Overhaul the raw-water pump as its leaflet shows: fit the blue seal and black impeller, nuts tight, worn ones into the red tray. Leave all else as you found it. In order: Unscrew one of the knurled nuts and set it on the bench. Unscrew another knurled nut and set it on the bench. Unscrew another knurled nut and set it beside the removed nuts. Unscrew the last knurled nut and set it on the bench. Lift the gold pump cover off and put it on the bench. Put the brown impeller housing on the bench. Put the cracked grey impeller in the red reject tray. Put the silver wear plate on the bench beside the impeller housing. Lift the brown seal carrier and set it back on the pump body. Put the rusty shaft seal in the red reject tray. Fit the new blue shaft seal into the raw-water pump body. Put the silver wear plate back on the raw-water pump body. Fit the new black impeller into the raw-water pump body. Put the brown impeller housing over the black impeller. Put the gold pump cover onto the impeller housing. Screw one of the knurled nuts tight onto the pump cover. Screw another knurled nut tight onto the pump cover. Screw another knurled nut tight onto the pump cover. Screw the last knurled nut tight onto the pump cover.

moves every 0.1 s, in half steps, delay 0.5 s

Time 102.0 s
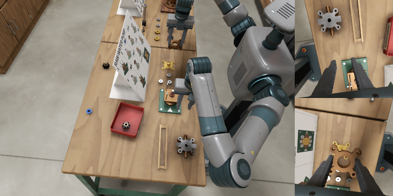C557 R547697471500600500600500493056e572624552 L551698371501600502400501506039e572657292

hold
hold
L502498499
hold
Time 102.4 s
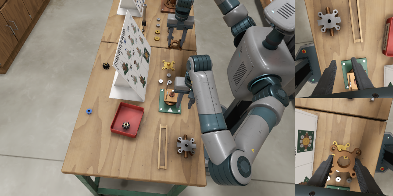C557 R547697471500600500600500493056e572624552 L551697371500600500400500507039e572655293

hold
L500474511e501468508
L496452528e493446525
L489442563e468436554
L482452598e442444585
L475476623e425458605
L472502631e421474611
L476540618e428500597
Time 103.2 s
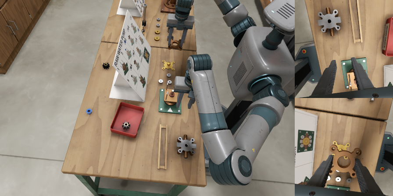C557 R547697471500600500600500493056e572624552 L550693373500600500400500506039e572651294

L482574596e438526575
L490598560e456546544
L496606532
L500606511
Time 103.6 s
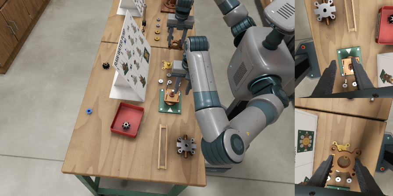C557 R547697472500600500600500493056e572624552 L546689389501600499400501507039e561643309

L501602502
L502586499
L502568499
L504542498
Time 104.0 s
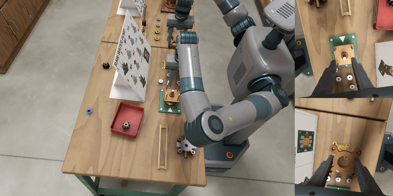C557 R547697472500600500600500493056e572624552 L543705403500600499400500506039e553648320

hold
hold
hold
hold
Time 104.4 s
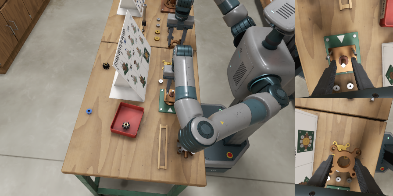C557 R547697472500600500600500493056e573624552 L543720403500600500400500506039e550657319

L503498501500500500461
hold
hold
L502498499
hold
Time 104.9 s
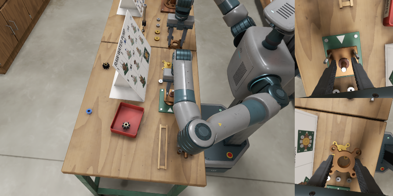C557 R547697472500600500600500493056e573624552 L543721402500600500400500506039e550659318

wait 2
L502472499
L502444499
L503414501
L503400501e511442506
L499392498500502500500e514438507
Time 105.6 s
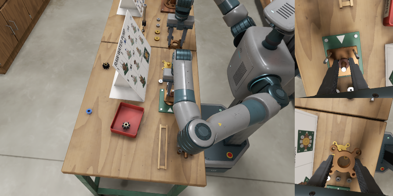C557 R547697472500600500600500493056e573624552 L543721403500600500400500506027e550659318

L494388496500504500500e516438506
L472392484500506500500
L445402473500508500500e521450498
L415434457500508500500e520464492
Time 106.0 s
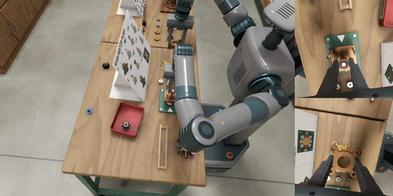C557 R547697472500600500600500493056e573624552 L543708403500600500400500507027e551653319

L392472448499508503500e512488488
L380508441499508503500
L377534438499508503500
L380552440499508503500
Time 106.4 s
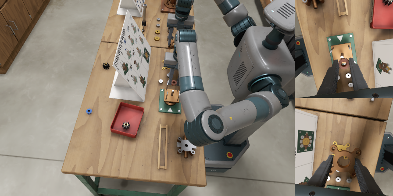C557 R547697472500600500600500493056e572624552 L537691400501600500401501510027e554643319

L385566442499508503500
L391576446499508503500e483552501
L397584450499508503500e481552506
L410598455500508504500e482558503
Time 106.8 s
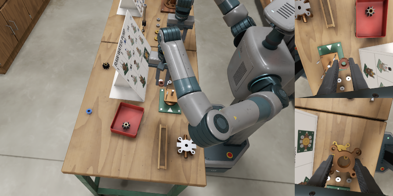C557 R547697472500600500600500493056e573624552 L520690392501600500401501514027e555644317

L426610463500508504500e482564503
L448610474499508503500e488562498
L470598484499508503500e489554500
L486564493
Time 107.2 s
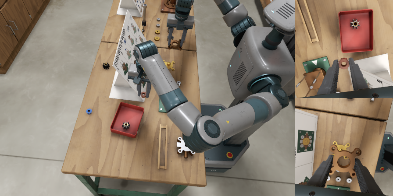C557 R547697471500600500600500493056e573624552 L499704381502600500402501520027e553652317

L497534497
hold
hold
hold
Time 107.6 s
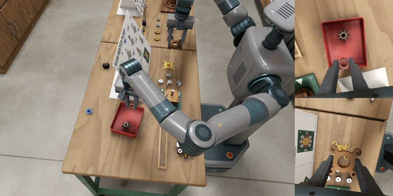C557 R547697471500600500600500493056e573624552 L491719377501600500403501523027e550662317

L503498501
L503506501
L499522503
L496538502
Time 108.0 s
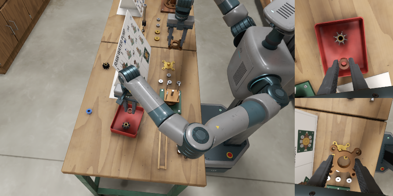C557 R547697471500600500600500493056e573624552 L490724377500600500403500525027e550664317

L496546502
L498546501
L501538502
L503528501
L503520501
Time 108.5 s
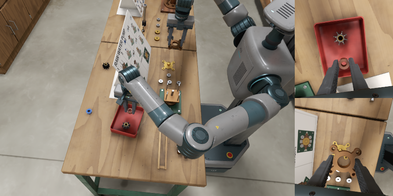C557 R547697472500600500600500493056e573624552 L490726377500600500403500525027e550666317

L502512499
L502504499
hold
hold
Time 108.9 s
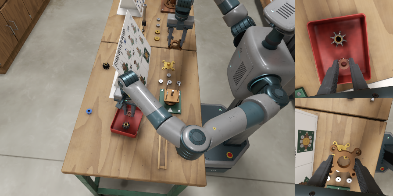C557 R547697471500600500600500493056e573624552 L489734377500600500403500525027e549670317

L503498501500500500510
hold
hold
hold
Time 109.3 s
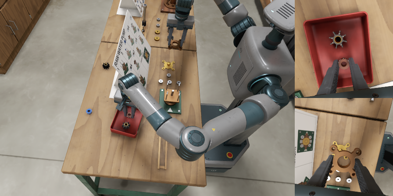C557 R547697472500600500600500493056e573624552 L489736377500600500403500525027e549671317

L502494499
L502474499
L502450499501498502500e500472504
L496424500502482504500
